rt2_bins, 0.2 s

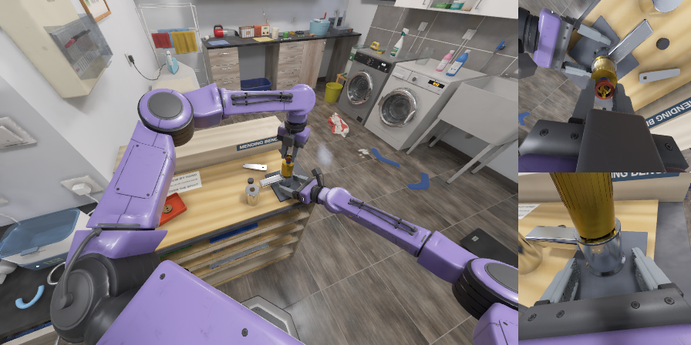R 581 117 41, 33 86 -39, 93 -35 0, 78. L 591 139 178, 0 0 -100, 8 100 0, 29. Base. Head 26 48. Camera 116 33 610, 60 29 -74, 44 -90 0

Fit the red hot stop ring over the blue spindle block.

0 128 128 128 128 128 128 43 128 128 124 128 128 128 197 128 128 128 128 128
